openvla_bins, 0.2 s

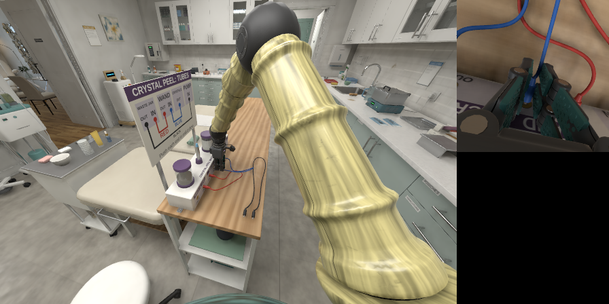R -48 85 875, 1 82 57, -26 55 -79, 12. Base. Camera 622, 0 -82 -57

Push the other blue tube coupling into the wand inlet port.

125 128 129 128 128 128 1 128 128 128
